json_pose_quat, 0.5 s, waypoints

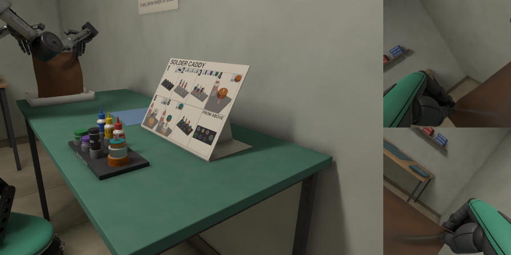R 582 -182 258, 23 41 -88, 51 72 47, 0, tips 14 44 124, 21 51 126, 2 47 125, -13 47 122, -27 49 110. L 429 -54 272, 45 16 -88, -71 -53 -46, 0, tips 11 -45 123, 21 -50 125, 4 -51 127, -12 -47 122, -28 -49 109. Base. Camera -794 -1180 334, 93 22 -30, 24 -97 0
{"right": {"position": [0.582, -0.182, 0.258], "rotation": [0.050, 0.291, 0.926, 0.237], "gripper": 0.000, "thumb": [0.014, 0.044, 0.124], "index": [0.021, 0.051, 0.126], "middle": [0.002, 0.047, 0.125], "ring": [-0.013, 0.047, 0.122], "little": [-0.027, 0.049, 0.110]}, "left": {"position": [0.429, -0.054, 0.272], "rotation": [0.180, -0.859, 0.449, -0.166], "gripper": 0.000, "thumb": [0.011, -0.045, 0.123], "index": [0.021, -0.050, 0.125], "middle": [0.004, -0.051, 0.127], "ring": [-0.012, -0.047, 0.122], "little": [-0.028, -0.049, 0.109]}, "base": [0.000, 0.000, 0.000]}

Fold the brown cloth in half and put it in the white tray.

{"right": {"position": [0.586, -0.178, 0.242], "rotation": [0.053, 0.290, 0.925, 0.239], "thumb": [0.020, 0.077, 0.105], "index": [0.019, 0.029, 0.115], "middle": [0.005, 0.037, 0.119]}, "left": {"position": [0.431, -0.050, 0.255], "rotation": [0.181, -0.863, 0.443, -0.160], "thumb": [0.019, -0.076, 0.106], "index": [0.019, -0.029, 0.115], "middle": [0.005, -0.037, 0.119], "little": [-0.028, -0.050, 0.109]}}
